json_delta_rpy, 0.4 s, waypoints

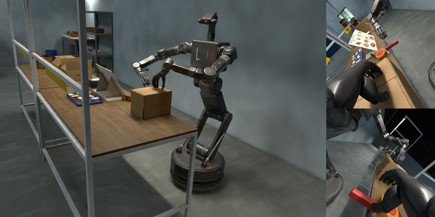R 327 -421 911, 7 42 -91, 13 90 42, 70, tips 15 5 125, 21 89 125, 4 90 125, -12 90 122, -27 89 109. L 467 -74 988, 1 0 -100, 4 100 0, 53, tips 15 -12 124, 21 -80 125, 4 -81 125, -12 -81 122, -28 -83 110. Base. Camera 1774 1423 1491, -63 -70 -32, -75 66 5

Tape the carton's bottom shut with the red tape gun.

{"right": {"position": {"x": -16.6, "y": 14.5, "z": -72.0}, "rotation": {"roll": 1.9, "pitch": 0.0, "yaw": -0.3}, "grip": 0.74, "thumb": {"thumb_x": 0.0, "thumb_y": -0.1, "thumb_z": 0.0}, "index": {"index_x": 0.0, "index_y": 0.2, "index_z": 0.0}, "middle": {"middle_x": 0.3, "middle_y": 1.2, "middle_z": 0.7}, "ring": {"ring_x": 0.0, "ring_y": 0.2, "ring_z": 0.0}, "little": {"little_x": -0.7, "little_y": 3.4, "little_z": -1.3}}, "left": {"position": {"x": -0.2, "y": 2.8, "z": -8.0}, "rotation": {"roll": 0.2, "pitch": 0.3, "yaw": -0.1}, "thumb": {"thumb_x": -0.3, "thumb_y": -1.0, "thumb_z": 0.5}, "index": {"index_x": 0.3, "index_y": 0.2, "index_z": 0.1}, "middle": {"middle_x": -0.4, "middle_y": -0.3, "middle_z": 0.6}, "ring": {"ring_x": 0.0, "ring_y": 0.2, "ring_z": 0.0}, "little": {"little_x": -0.1, "little_y": 0.0, "little_z": 0.0}}, "base": {"forward": 0.6, "left": -0.4, "turn_left": 0.0}}
